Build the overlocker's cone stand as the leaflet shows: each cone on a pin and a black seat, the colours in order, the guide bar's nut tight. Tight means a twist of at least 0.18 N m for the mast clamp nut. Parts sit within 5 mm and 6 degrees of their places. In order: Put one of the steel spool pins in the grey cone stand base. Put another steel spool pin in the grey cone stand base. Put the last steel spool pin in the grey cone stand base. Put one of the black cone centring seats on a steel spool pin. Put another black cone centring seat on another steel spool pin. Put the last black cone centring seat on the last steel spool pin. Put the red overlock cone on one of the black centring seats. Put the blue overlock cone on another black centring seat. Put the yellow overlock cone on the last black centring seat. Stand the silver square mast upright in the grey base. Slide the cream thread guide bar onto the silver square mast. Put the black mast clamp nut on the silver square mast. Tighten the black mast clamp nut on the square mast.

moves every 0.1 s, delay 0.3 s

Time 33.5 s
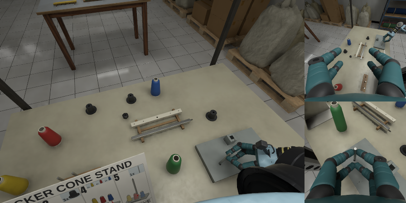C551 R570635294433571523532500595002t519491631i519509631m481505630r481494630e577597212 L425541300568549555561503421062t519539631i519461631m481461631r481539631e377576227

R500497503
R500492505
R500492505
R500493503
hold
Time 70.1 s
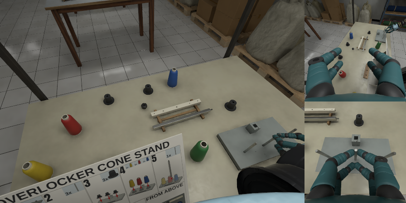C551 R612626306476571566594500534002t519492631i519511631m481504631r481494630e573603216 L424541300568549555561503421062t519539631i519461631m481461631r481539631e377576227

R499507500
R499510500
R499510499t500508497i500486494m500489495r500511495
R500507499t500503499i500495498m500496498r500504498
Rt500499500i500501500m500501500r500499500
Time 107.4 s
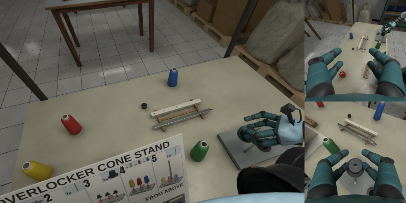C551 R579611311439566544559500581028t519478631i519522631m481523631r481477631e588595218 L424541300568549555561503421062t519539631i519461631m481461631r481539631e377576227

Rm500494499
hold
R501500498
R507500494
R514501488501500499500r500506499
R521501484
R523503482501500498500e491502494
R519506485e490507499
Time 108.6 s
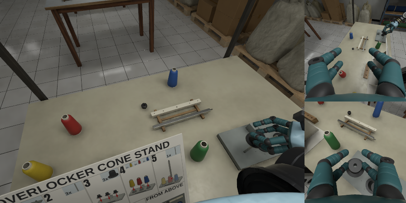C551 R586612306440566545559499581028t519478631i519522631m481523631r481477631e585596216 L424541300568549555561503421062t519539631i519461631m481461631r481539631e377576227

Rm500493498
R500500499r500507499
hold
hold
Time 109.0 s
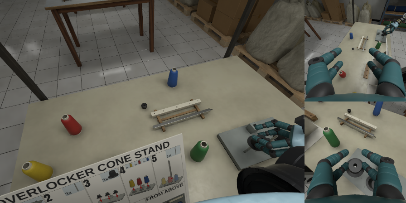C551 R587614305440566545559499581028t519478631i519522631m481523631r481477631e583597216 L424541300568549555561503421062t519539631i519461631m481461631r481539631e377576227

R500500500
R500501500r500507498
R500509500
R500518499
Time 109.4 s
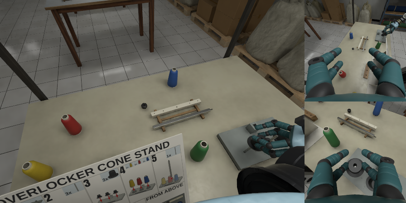C551 R587614305440566545559499581028t519478631i519522631m481523631r481477632e583597216 L424541300568549555561503421062t519539631i519461631m481461631r481539631e377576227

R500528499
R500535499
R500538499
R500538499
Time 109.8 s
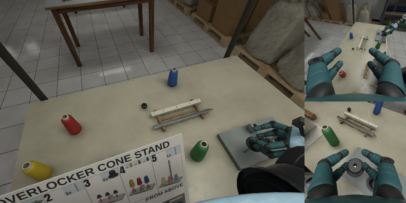C551 R587618305440566545559498581028t519478631i519522631m481523631r481477632e582598216 L424541300568549555561503421062t519539631i519461631m481461631r481539631e377576227

R501534499r500507497
R500527499t500494500i500506500m500499498r500502498
R500517499t500491500i500509500m500504498r500497498
Rm500505499r500496499
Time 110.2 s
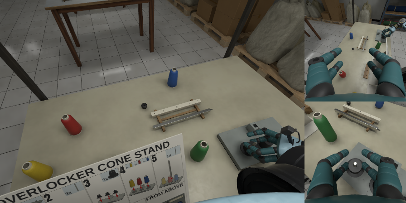C551 R587630305440566545559499581028t519478631i519522631m481523631r481477631e579600216 L424541300568549555561503421062t519539631i519461631m481461631r481539631e377576227

Rm500506499r500495499
Rm500505501r500495501
Rm500504501r500495501
hold
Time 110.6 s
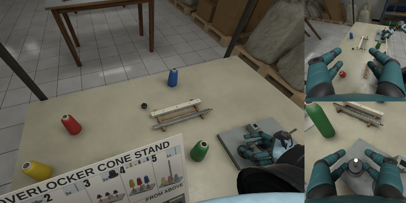C551 R587634305440566545559498581045t519469631i519530631m481527630r481474630e578601217 L424541300568549555561503421062t519539631i519461631m481461631r481539631e377576227

hold
R505489496
R508478494t500494500i500506500m500506500r500494500
R503465498499496500500t500492500i500508500m500508500r500492500
R491459507498490500500
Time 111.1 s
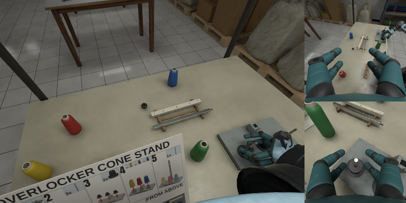C551 R587634305440566545559499581046t519469631i519531631m481531631r481469631e578601216 L424541300568549555561503421062t519539631i519461631m481461631r481539631e377576227

R474458520496484501500
R459461531495479501500
R449463537494476501500
R445464540494475501500
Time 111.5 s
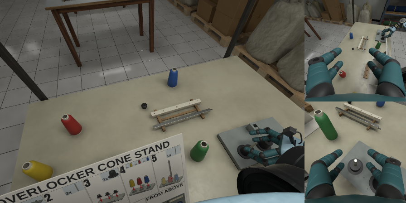C551 R587624305438567541555499584060t519462631i519538631m481538631r481462631e584599219 L424541300568549555561503421062t519539631i519461631m481461631r481539631e377576227

R444464540494475501500
R444464540494475502500
R443464540494475502500
R443464540494475501500
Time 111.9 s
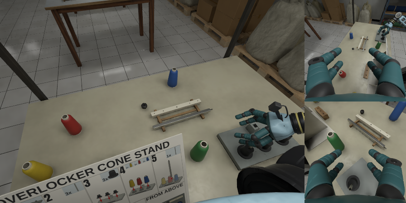C551 R569611318429569516529507596061t519461631i519539631m481539631r481462631e599597237 L424541300568549555561503421062t519539631i519461631m481461631r481539631e377576227

R442463538495478501500
R440463534496482501500
R440463528497488501500e508443569
R439464522498494501500e501445559
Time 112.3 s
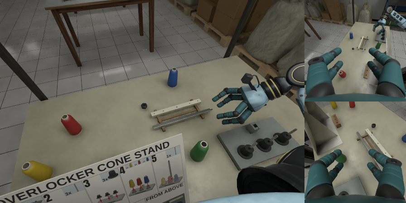C551 R553602329427568494504513599061t519461631i519539631m481539631r481461631e609588265 L424541300568549555562503421062t519539631i519461631m481461631r481539631e377576226

R439464515499501501500
R437464510500508502500
R435464503501515502500
R433465496502520502500
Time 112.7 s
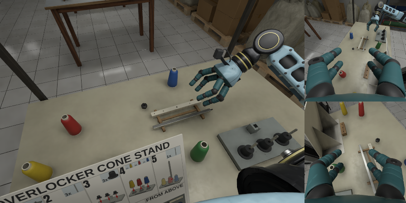C551 R534590337429568480489518598062t519461631i519539631m481539631r481461631e610571286 L425541300568549555562503421062t519539631i519461631m481461631r481539631e377576226

R433466490503524502500
R433467487503526502500
R434468485503527502500
R435468485503527503500
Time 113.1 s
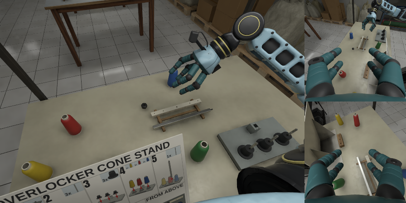C551 R514580339427568491504518598062t519461631i519539631m481539631r481461631e604571295 L425541300568549555561503421062t519539631i519461631m481461631r481539631e377576226

R435468485504527503500
R435467485504527503500
R434467484504527502500
R433467483504527502500
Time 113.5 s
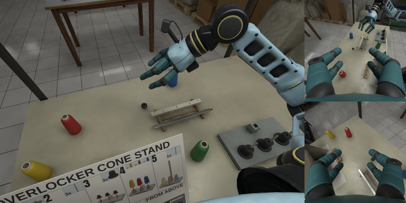C551 R493571336428568513532515594062t519461631i519539631m481539631r481461631e592573307 L425541300568549555561503421062t519539631i519461631m481461631r481539631e377576226

R430472483505525502500
R428480483505522502500
R428496485506514502500
R431514488506505502500
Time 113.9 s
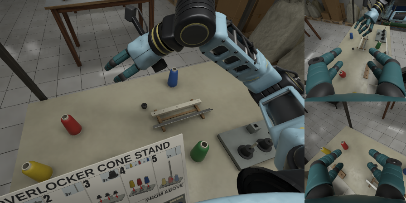C551 R473561332435567536557513581062t519461631i519539631m481539631r481461631e567568320 L425541300568549555561503421062t519539631i519461631m481461631r481539631e377576226

R441534492506494502500e465511496
R453548496506484502500e490522494
R465557499505478502500e507529493 L503499500
R472561501505474502500e515531492
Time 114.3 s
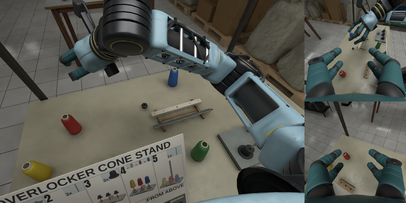C551 R451561329440564548568510572062t519461631i519539631m481539631r481461631e546565323 L425541300568549555561503421062t519539631i519461631m481461631r481539631e378576226

R476562502504473502500e516530491
R477562502504472502500e514526491
R478562502504472502500e509522492
R478562502504473502500e503518493
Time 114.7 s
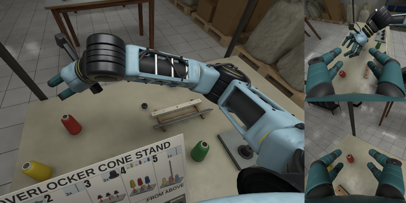C551 R439578329430561537551506586062t519461631i519539631m481539631r481461631e548574320 L425541300568549555561503421062t519539631i519461631m481461631r481539631e378576226

R477561503504474502500e494514494
R475558503504476502500e485511494
R474549503503482502500
R475537502502488502500
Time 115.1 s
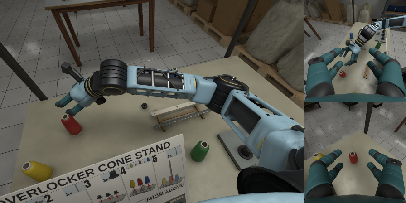C551 R430600329421560515520503598062t519461631i519539631m481539631r481461631e549580318 L425541300568549555561503421062t519539631i519461631m481461631r481539631e378576226

R482523500
R490511499
hold
hold
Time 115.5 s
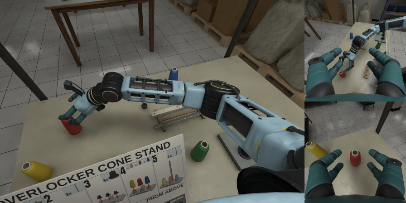C551 R423613330419559503505501600062t519461631i519539631m481539631r481461631e543582316 L425541300568549555561503421062t519539631i519461631m481461631r481539631e378576226

hold
hold
hold
R494505500
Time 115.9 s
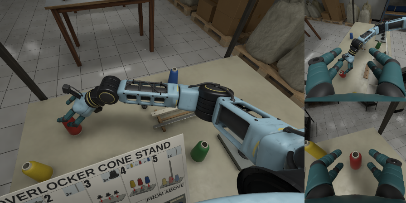C551 R421615330419558502503500600062t519461631i519539631m481539631r481461631e542583316 L425541300568549555561503421062t519539631i519461631m481461631r481539631e378576226

R488511500
R482517500501500500500
R481518500
R482518500
R485515500
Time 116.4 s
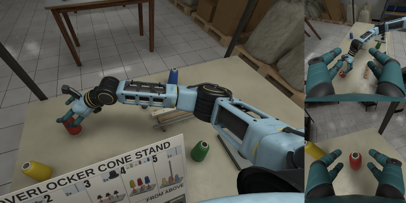C551 R418617330419558502503500600062t519461631i519539631m481539631r481461631e538583315 L425541300568549555561503421062t519539631i519461631m481461631r481539631e378576226

R490510499
R495505499
hold
Rt500506500i500494500m500494500r500506500
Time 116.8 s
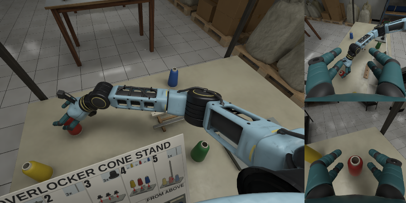C551 R413622331419558503503500600062t519461631i519539631m481539631r481461631e532585312 L425541300568549555561503421062t519539631i519461631m481461631r481539631e378576226

Rt500512500i500488500m500488500r500512500
Rt500512500i500488500m500488500r500512500
Rt500508498i500488498m500488498r500512498
Rt500503500i500496500m500497500r500503500
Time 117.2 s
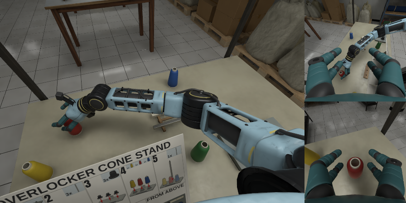C551 R412623331419558503503500600057t519464631i519537631m481536631r481464631e531585312 L425541300568549555561503421062t519539631i519461631m481461631r481539631e378576226

Rt500508498i500488497m500487497r500512497
Rt500516495i500477492m500474491r500526491
Rt500518494i500474490m500470489r500530489
Rt500493502i500509503m500499501r500501501
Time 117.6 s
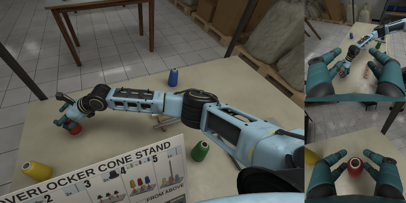C551 R412623330419558503503500600035t519474630i519525630m481528631r481472631e531585312 L425541300568549555561503421062t519539631i519461631m481461631r481539631e378576226

hold
hold
hold
Rr500503500
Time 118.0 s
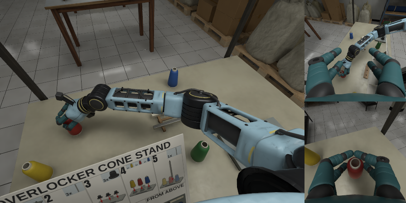C551 R412623330419558503503500600012t519483629i519511627m481527631r481473631e531585312 L425541300568549555561503421062t519539631i519461631m481461631r481539631e378576226

Rm500497499
Rr500504500
R502498500m500496499
R504488501
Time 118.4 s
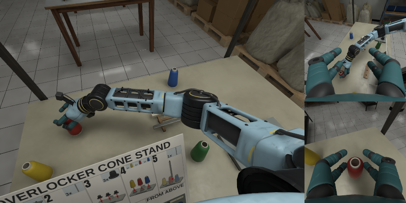C551 R412623331419558503503500600035t519474631i519526631m481528631r481472632e531585312 L425541300568549555561503421062t519539631i519461631m481461631r481539631e378576226

R509477503500501500500r500505499
R525468510500503500500e525488514
R542466517500505500500m500495499e541488516
R557466524500506500500e553488516
R564469526499507500500r500505498e559489512
R568471526499507500500m500494499e561489508
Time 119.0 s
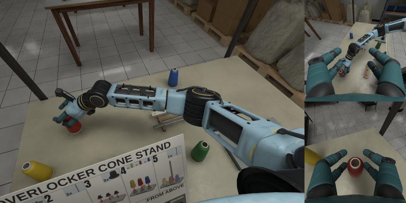C551 R416617332419558504505500600035t519474631i519526631m481528631r481473632e538582315 L425541300568549555561503421062t519539631i519461631m481461631r481539631e378576226

R570475524500507500500r500506498e563489503
R572480522500508500500e564489497
R574485520500508500500m500493499e565489491
R576491517499509500500r500506499e566488485
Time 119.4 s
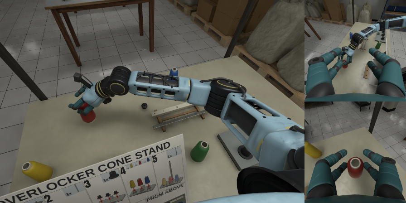C551 R435607340419558510513500599036t519474631i519526631m481528631r481473631e557579318 L425541300568549555561503421062t519539631i519461631m481461631r481539631e378576226

R577496514499509500500m500493498e566487480
R578499513500510500500e564484475
R578501512500510500500m500492498r500507499
R578501512500510500500
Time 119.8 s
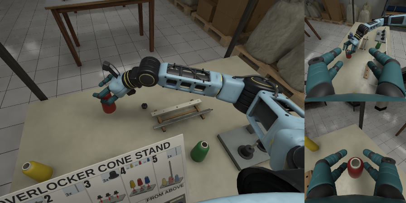C551 R458603347420558518522500598036t519474631i519526631m481527632r481473631e578576314 L425541300568549555561503421062t519539631i519461631m481461631r481539631e378576226

R577502511500510499500
R576502511500509499500
R572502510500509499500m500492498r500508499
R562501509500508500500
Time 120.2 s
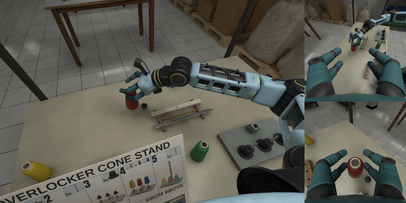C551 R482603351423558527533500595036t519474631i519526631m481527631r481473631e597569304 L425541300568549555561503421062t519539631i519461631m481461631r481539631e377576226

R549501507500507500500
R531501505m500491498
R516500502r500509498
hold
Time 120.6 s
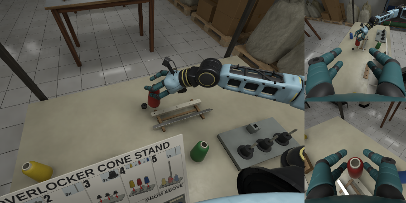C551 R503604354426558534541500591036t519474631i519526631m481527631r481473631e608561293 L425541300568549555561503421062t519539631i519461631m481461631r481539631e377576226

hold
hold
hold
Rr500510498
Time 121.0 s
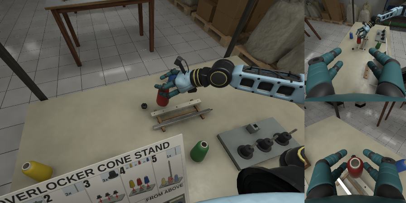C551 R509604355427558536544500590036t519474631i519526631m481527631r481473631e610559291 L425541300568549555561503421062t519539631i519461631m481461631r481539631e377576226

Rm500490499
Rm500490498r500510497
Re499505500
Re499509499
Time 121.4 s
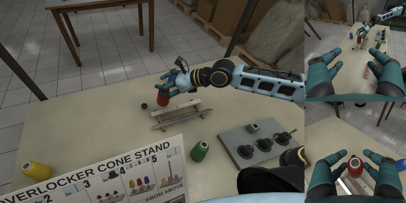C551 R509604355427558536544500590036t519474631i519526631m481527631r481473631e610559291 L425541300568549555561503421062t519539631i519461631m481461631r481539631e377576226

Re498516498
Rm500489498r500510498e498518497
R501500499500500500500e498523495
Re497527494
